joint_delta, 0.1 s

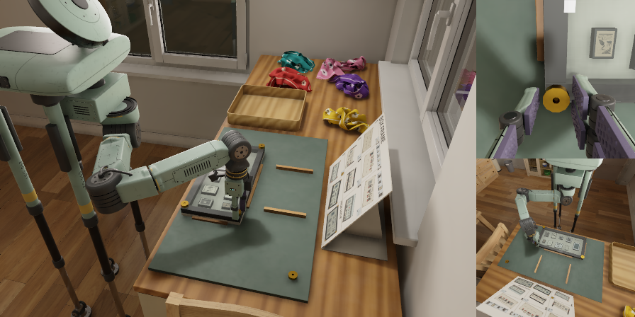R joints 72 96 -79 111 -81 98 -140, 665 -126 68, 0 0 -100, -1 100 0, 32. Torso joints 617. Base. Camera 909 -988 922, -22 78 -59, 97 26 -2

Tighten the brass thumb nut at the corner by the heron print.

R498498501500498502461485
